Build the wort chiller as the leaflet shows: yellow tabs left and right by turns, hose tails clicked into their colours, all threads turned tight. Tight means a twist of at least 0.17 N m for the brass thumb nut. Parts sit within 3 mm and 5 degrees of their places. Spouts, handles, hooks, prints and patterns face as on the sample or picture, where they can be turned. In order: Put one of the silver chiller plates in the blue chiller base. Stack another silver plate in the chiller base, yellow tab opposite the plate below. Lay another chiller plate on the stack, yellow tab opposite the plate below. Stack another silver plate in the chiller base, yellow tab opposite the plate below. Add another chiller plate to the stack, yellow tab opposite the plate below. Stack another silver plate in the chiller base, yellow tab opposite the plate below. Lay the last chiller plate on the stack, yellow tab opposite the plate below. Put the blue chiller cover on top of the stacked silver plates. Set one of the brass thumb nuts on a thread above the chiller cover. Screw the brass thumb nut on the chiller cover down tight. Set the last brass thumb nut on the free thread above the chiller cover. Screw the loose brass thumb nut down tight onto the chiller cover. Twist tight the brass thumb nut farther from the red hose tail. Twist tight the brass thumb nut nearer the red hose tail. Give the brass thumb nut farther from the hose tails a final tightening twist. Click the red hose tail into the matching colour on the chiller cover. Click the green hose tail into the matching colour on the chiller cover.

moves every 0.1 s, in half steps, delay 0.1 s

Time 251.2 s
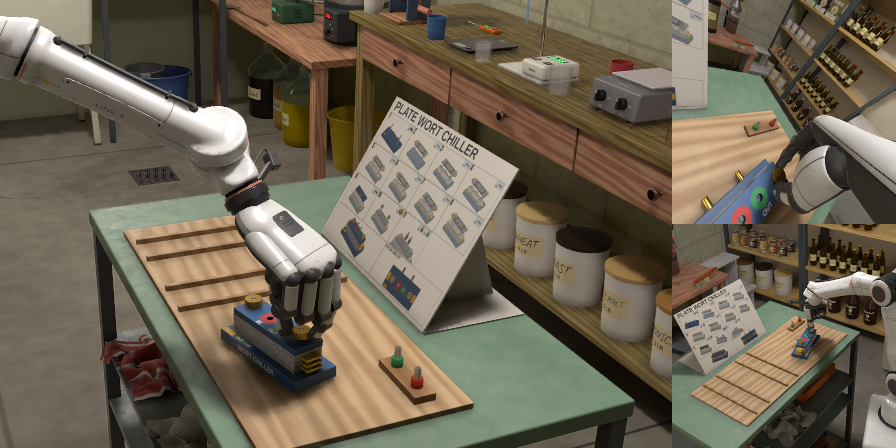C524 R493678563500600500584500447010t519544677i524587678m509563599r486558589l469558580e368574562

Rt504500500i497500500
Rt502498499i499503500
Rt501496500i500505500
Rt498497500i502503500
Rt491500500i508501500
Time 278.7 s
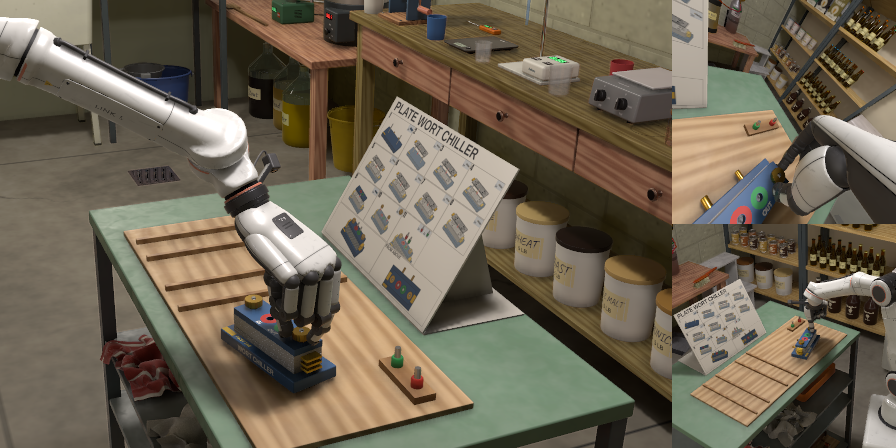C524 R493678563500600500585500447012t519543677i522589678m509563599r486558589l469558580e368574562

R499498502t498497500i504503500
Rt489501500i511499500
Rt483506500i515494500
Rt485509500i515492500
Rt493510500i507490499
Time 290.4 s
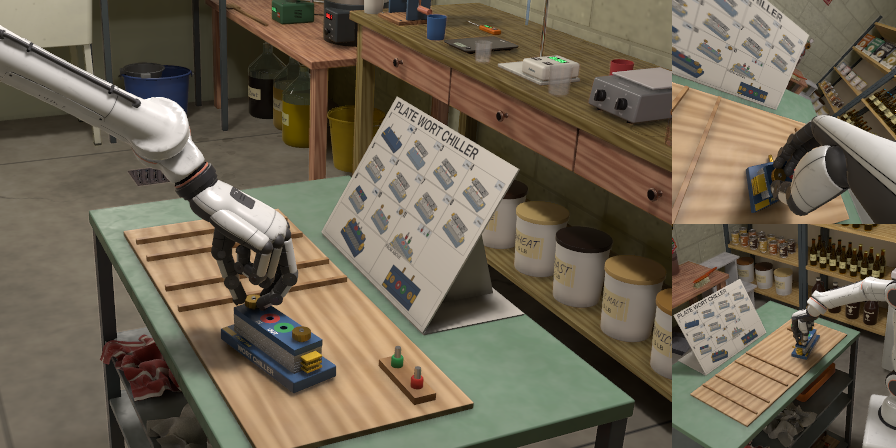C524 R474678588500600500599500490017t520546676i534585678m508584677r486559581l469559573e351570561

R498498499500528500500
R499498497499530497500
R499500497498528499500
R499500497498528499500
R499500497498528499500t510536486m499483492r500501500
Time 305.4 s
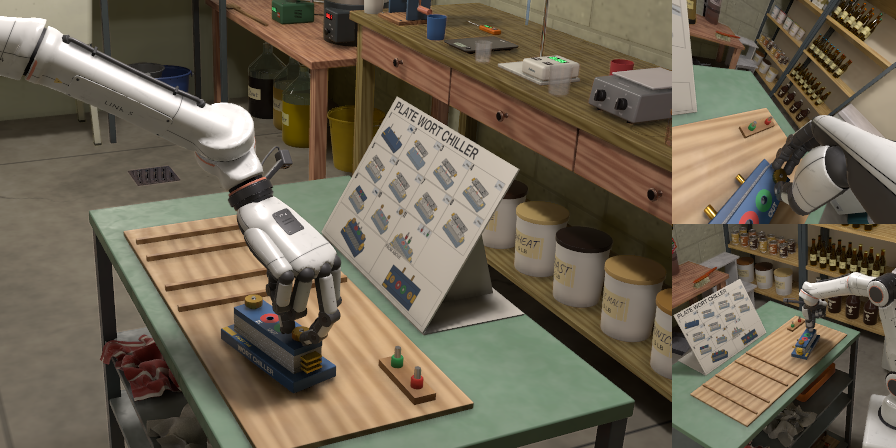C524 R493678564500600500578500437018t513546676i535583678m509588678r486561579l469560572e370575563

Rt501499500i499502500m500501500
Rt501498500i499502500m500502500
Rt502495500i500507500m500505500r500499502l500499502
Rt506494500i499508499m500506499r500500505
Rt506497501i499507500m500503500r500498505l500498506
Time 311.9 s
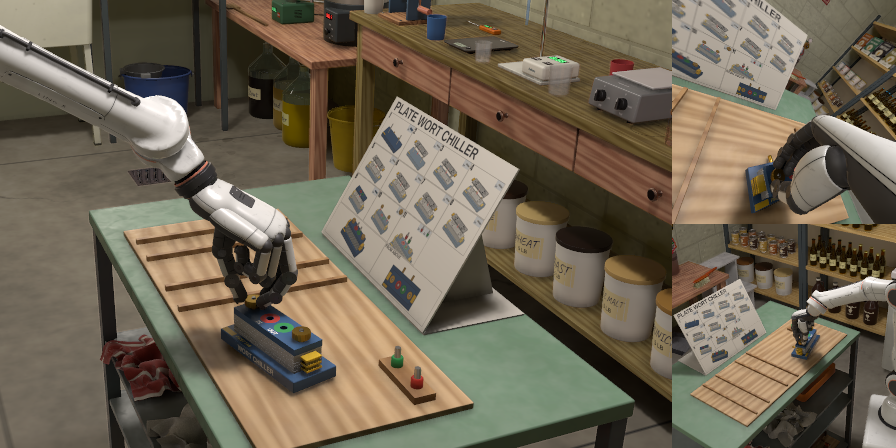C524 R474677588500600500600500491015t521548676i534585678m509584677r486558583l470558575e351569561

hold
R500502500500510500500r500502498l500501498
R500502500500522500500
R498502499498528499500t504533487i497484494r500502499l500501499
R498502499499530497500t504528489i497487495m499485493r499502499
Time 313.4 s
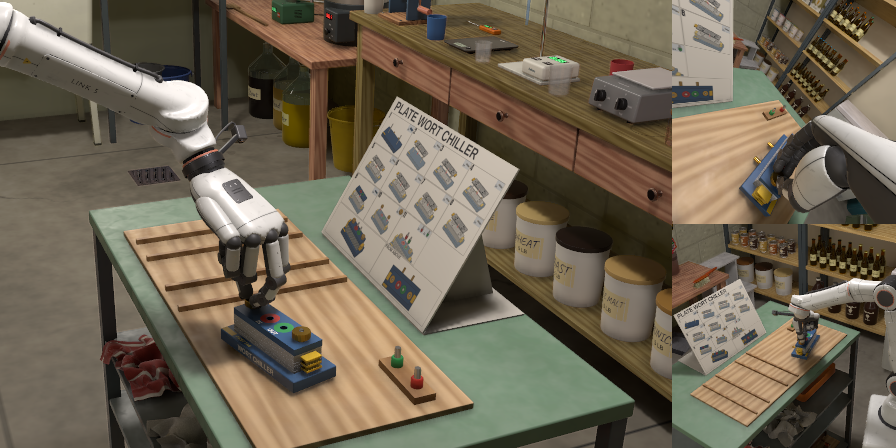C524 R474676588502600500573499431003t514556673i532578675m509583677r486560583l469558575e360572568

R496508498499522502500t509518493i499495498m499488494r500500499
R496508500499516502500
R496508500499512502500t510520493m499487494l500500499
R496508498499512502500t511520492i498494498
R496508498501512503500t511521492r499501499
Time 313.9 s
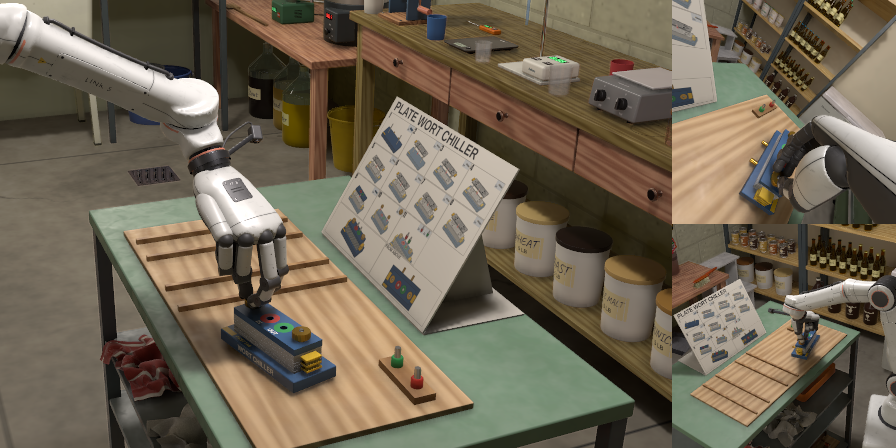C524 R474676588502600500562499422002t513557673i533578675m509583677r486560582l469558574e363573570

R496508500501510503500t511522491m499486493r499501499
R496508500499510502500t511523491i498493497r500501499l501501499
R496508500499512502500t512524490m499485493r500500499
R494508499502512501500
R494508499502512501500t513526489i498492496m499484492r500501499l500500499
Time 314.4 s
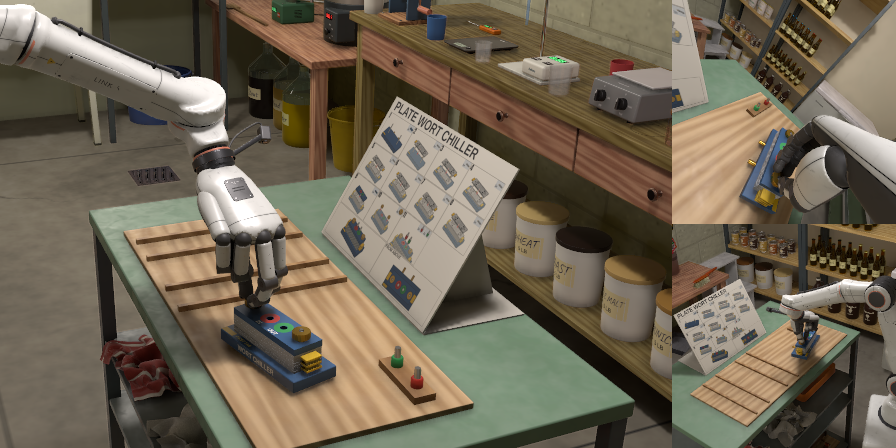C524 R475676588502600500555499417002t511557673i533577675m508583677r486560581l469559573e365574571

R494508499501512503500
R494506499501512503500
R498498499500496500500
hold
hold
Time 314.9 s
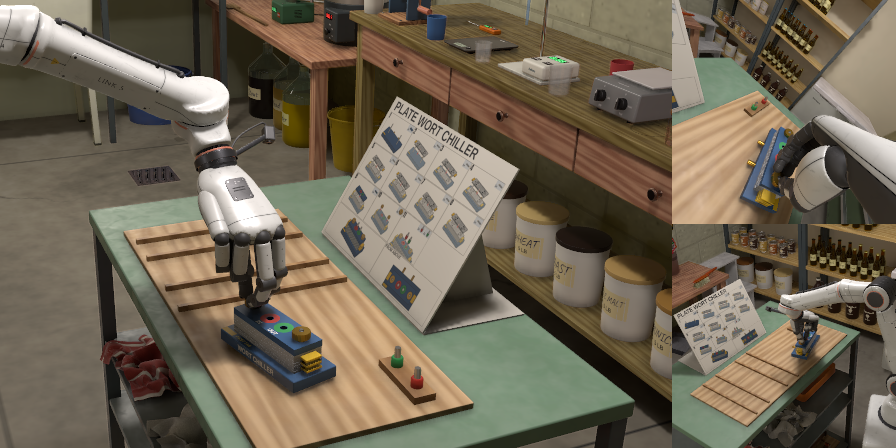C524 R475676588501600500555499417002t511557673i532578675m508583677r486561580l469559573e366574571

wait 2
Rt513522491i499494497m500486493r500499500l500500501
Rt512507498i500502500m500495497r500497504l501498505
R498498499501502498500t510490503i501511503m501505500r500495507l502497510
Rt509484504i501514503m500509501r500498507l501498506
Rt508482504i501513503m501511502r500499504
Rt504483503i500505501m500506501r500500503l500500503
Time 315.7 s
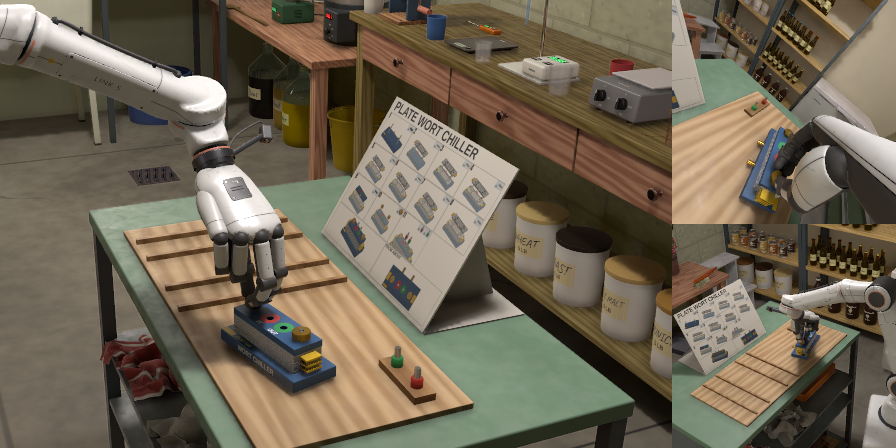C524 R475676588502600500554499416020t520548675i534590677m509589677r486557588l469556581e365574571

Rt502492501m500501500r500500503l500500502
Rt499500500r500500503l500500502
Rt498504500r500500503l501500502
Rr500500503
Rl501499501
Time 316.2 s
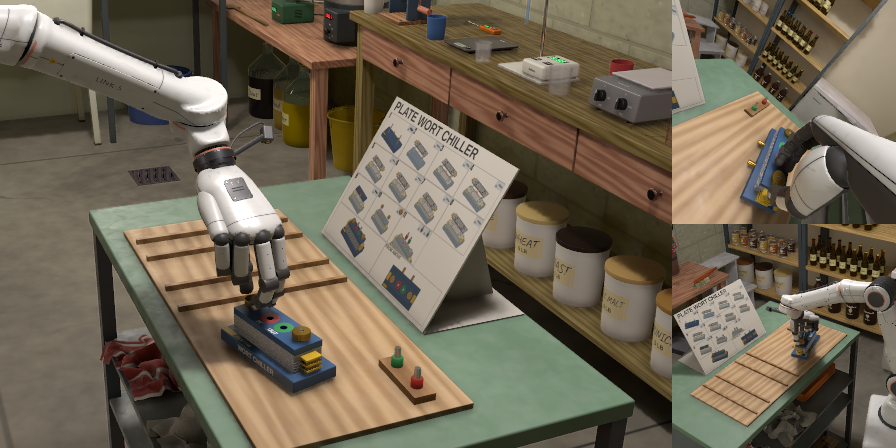C524 R475676588502600500554499416031t521540677i533592678m509592678r486557593l470556584e366574571

hold
hold
R496504498501500503500
R496510498
hold
hold
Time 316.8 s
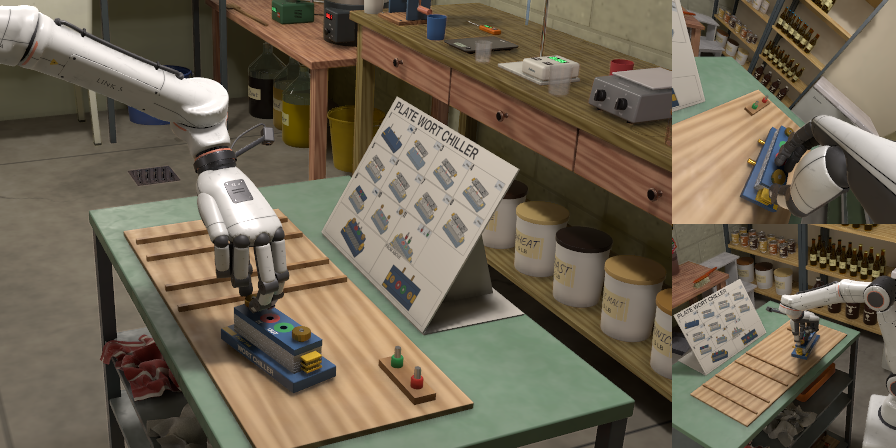C524 R474678588500600500554500416031t521540677i533592678m509592678r486557594l470555584e366575571

R496498498
hold
Rt500504500i500497500m500497500
Rt500506500i500495500m500495500
Rt500506500i500495500m500495500
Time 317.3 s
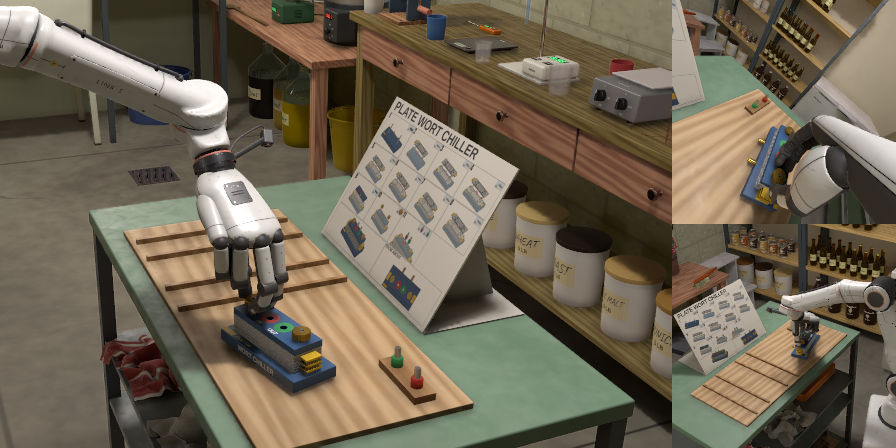C524 R474678588501600500554500416026t521543677i533590678m509590678r486557594l470555584e366574571

Rt500501499i500494500m500495500
Rt500500499i500494500m500495500
Rt500503499i500499500m500499500
Rt502518495i499494497m500495497r500500498l500500499
Rt503532490i498488495m499489494r500500496l501500496
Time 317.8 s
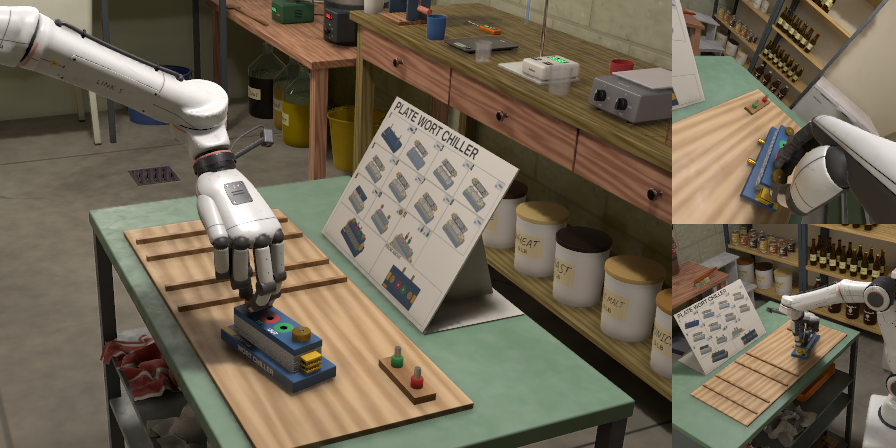C524 R474678588501600500554500416021t521544677i534586678m509586678r486557593l470555584e366574571

Rt504541484i497482493m499484492r500500496
Rr500500496l501501496
Rt504538485r500500496l501501496
Ri496482493r500500496
Rr499501496l500501497
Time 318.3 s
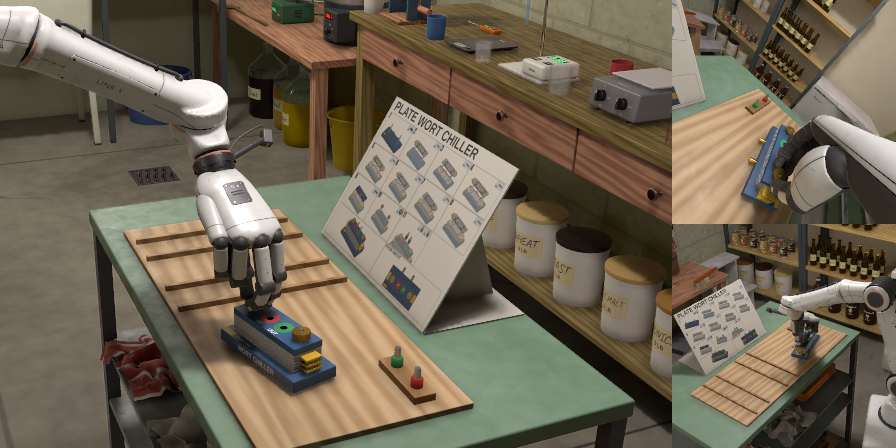C524 R474678588500600500554500416017t522547676i534585678m508585677r486557587l470556578e366574571

Rr499501496l500501497
hold
R500498496500502500500r500501497l500501497
R499498497500512500500
R499498497500524500500
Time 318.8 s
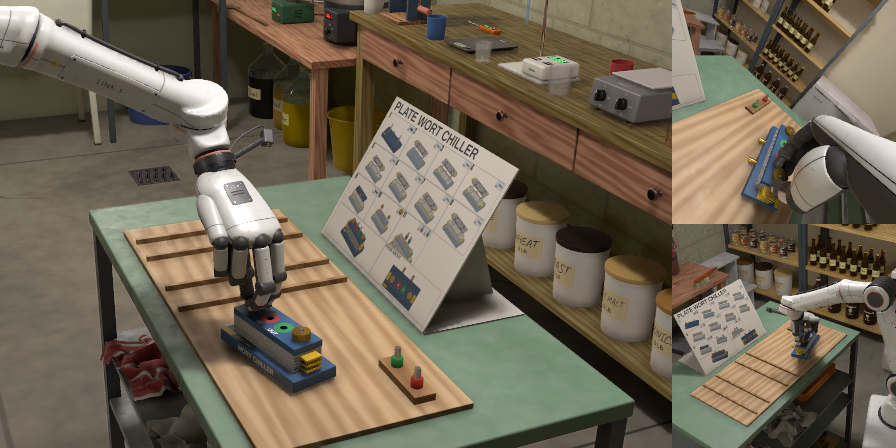C524 R474678588500600501553500415017t521547676i534585678m508585677r486558582l469558574e367575572

R498498499498530499500r499502498l500501499
R498498499498530499500
R499498497500530500500
R499498497500532500500t508537486m499482492r500502499
R497498496499532502500
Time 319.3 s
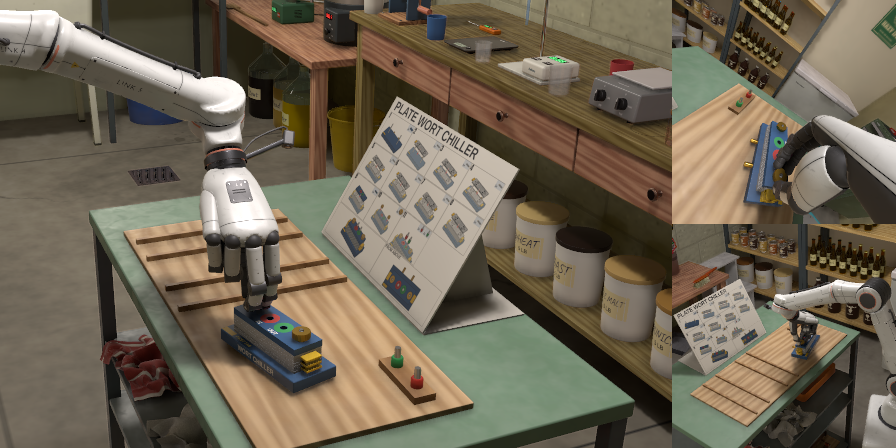C524 R475678588501600501527500404016t516547676i533584677m509586677r485560580l469559573e374579576

R496498498499530502500t512537485i497484494
R496498498500530500500
R495498497500530500500t515537486m499480491
R494498499499520502500
Rt518537486
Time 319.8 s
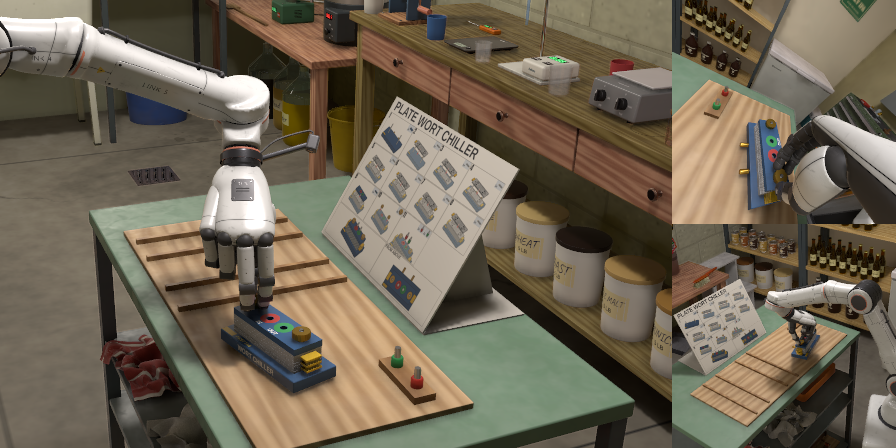C524 R475678588501600500501500400015t512548675i534582677m509587678r486561579l469559572e380583578

R496500500500502500500
Rt519536485m499480490
hold
R498498499500500500500t521537485m499479490
hold
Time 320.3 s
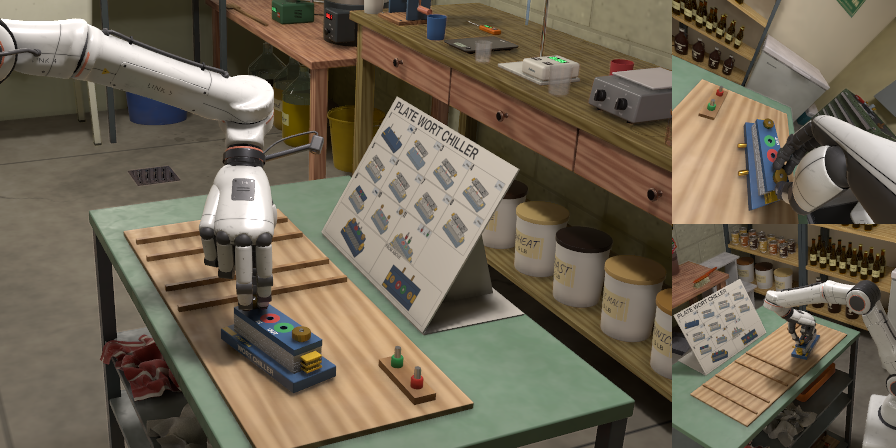C524 R475678588501600500501500400015t513549675i534582677m508587678r486561579l469559572e380583579

hold
Rt522537485i496484494
Rt518532489i497487495m499482492
Rt508513497i498494498m500492497
Rt500499500i500501500m501500500
Rm500501500
Rt501499500i500502500m500501500
Rt501499500i500502500m499501500
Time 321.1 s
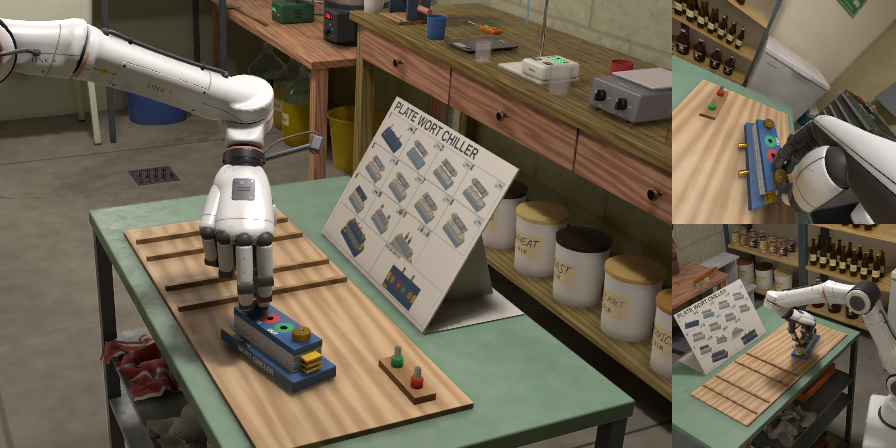C524 R475678588501600500501500400020t512546676i534584677m508589678r486561579l469559572e381583579

Rt502496500i500505500m500504500r500500501l500500501
Rt506493500i499507500m500505499r500499502l500500504
Rt507495500i499508500r500497509l500499505
Rt506498501i499503501m501500500r500498506l501498505
Rm501498500r500496506l501499504
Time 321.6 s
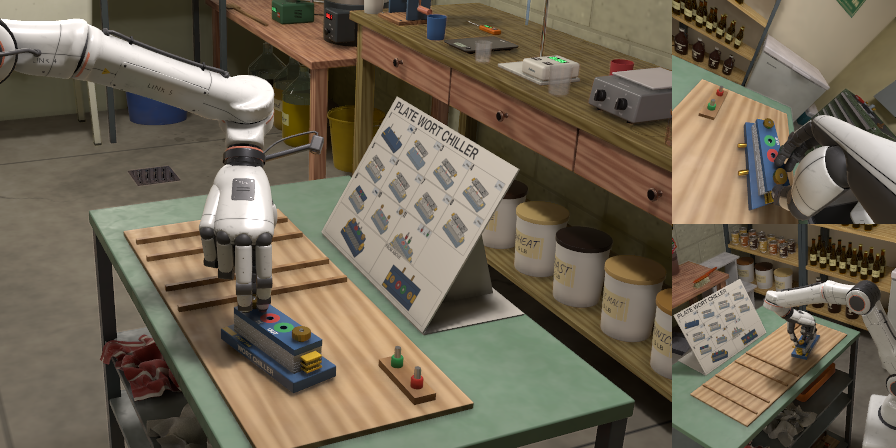C524 R475678588501600500501500400032t519540676i534593677m508595678r486558585l468558577e381583579

Rm500498500r500498505l502497505
hold
Rr500500503l501498504
Rr500501502
Rt501500500r500501502l500500502
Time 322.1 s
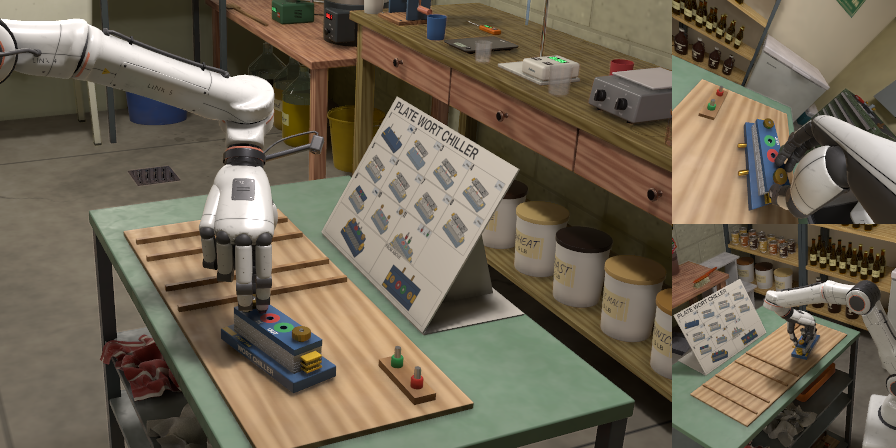C524 R475678588501600500501500400031t521540677i533592678m509593678r486557593l470555584e381583579

hold
hold
R499498497500502500500
hold
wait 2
R499476497500496500500t500499500i500501500m500501500
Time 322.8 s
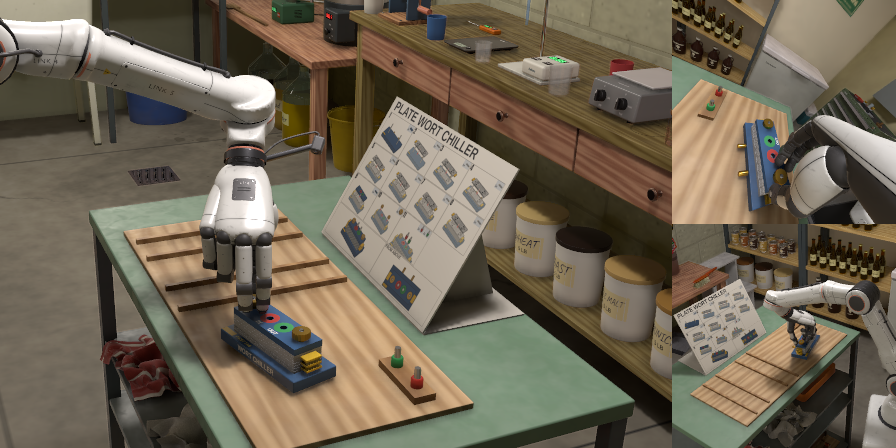C524 R475678588501600500500500400031t521540677i533592678m509593678r486557593l470555585e381583579

R506458492500490500500
R525458482500472500500
R544476471502452501500
R556488466502442501500
R557496464501440498500
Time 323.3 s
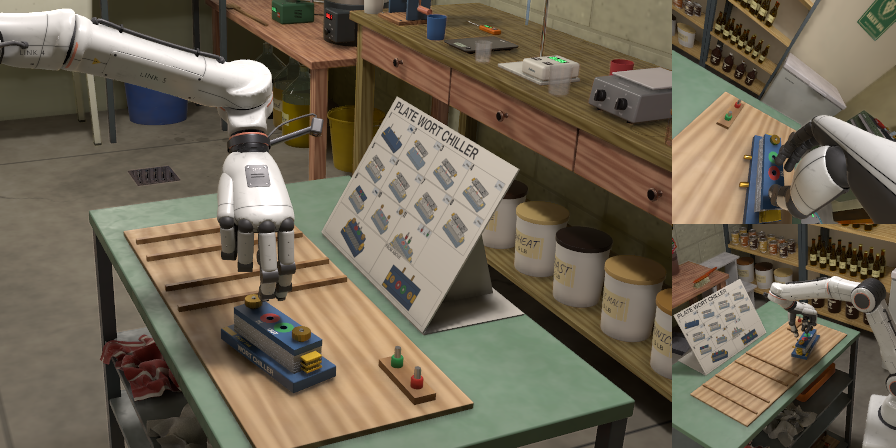C524 R485670582499600500537501407033t521539677i533593678m509594678r486557593l470555585e377580574

R559498465502438496500
R559500465502438496500
R559498465502440496500
R561498464502438496500
R559498465502440496500
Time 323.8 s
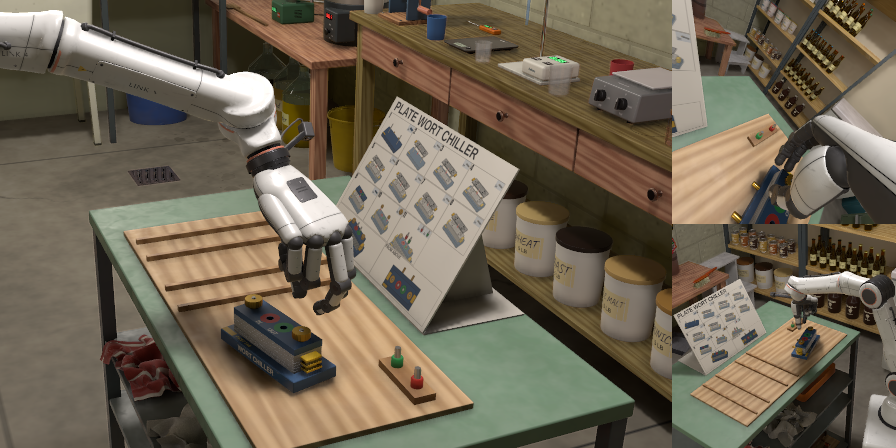C524 R502670572498600500582501443033t521539677i533593678m509594678r486557593l470555585e376578566

R559500465502440496500
R552504469504446497500
R547508470504452497500
R545508474503454495500
R543512473503456495500
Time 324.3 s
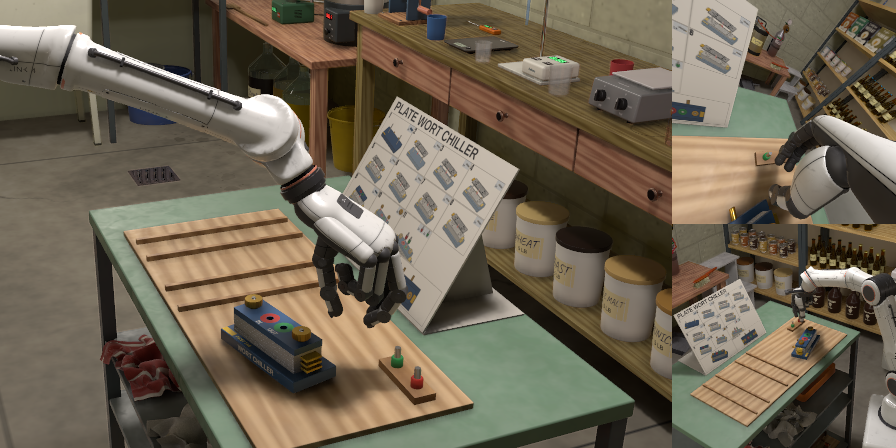C524 R515672565498600500599502485033t521539677i533593678m509594678r486557593l470555585e383581560

R542514475505458496500
R542514475504458497500
R542514475504458497500
R541516476504458497500
R541516476504458497500
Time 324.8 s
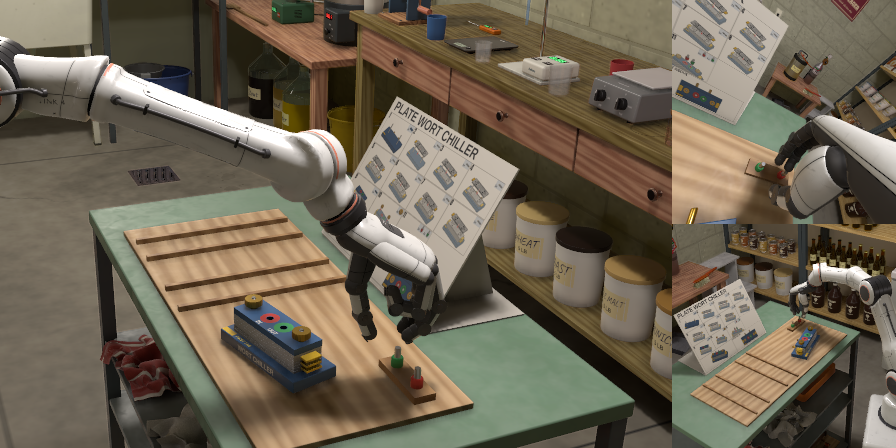C524 R527676558499600500597501526033t521539677i533593678m509594678r486557593l470555585e396591553

R539514477504460497500
R532512481503466499500
R523512487503474499500
R513512493501484498500
R505508496501494498500
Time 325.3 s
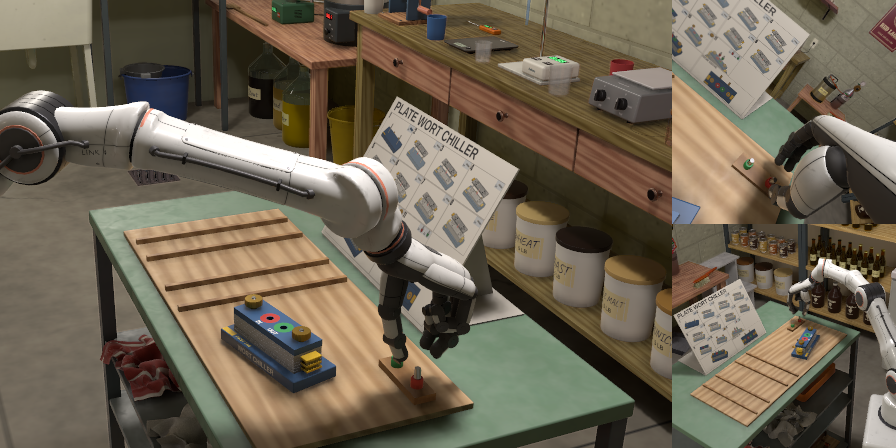C524 R535680553499600500585501552033t521539677i533593678m509594678r486557593l470555585e408605547

R501502498
R498500499
hold
hold
hold
hold
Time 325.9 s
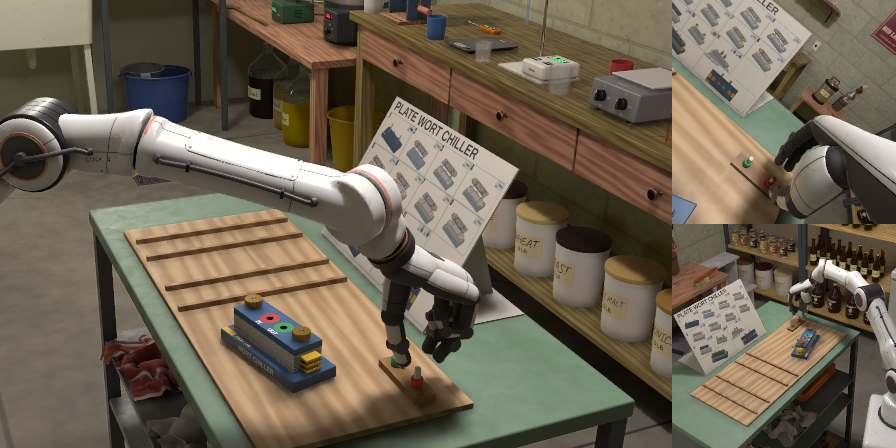C524 R535681553499600500585500552033t521539677i533593678m509594678r486557593l470555585e409606547

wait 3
R497496501
hold
hold
R496510498
R495522497
R495528497
R496522498
R498520499
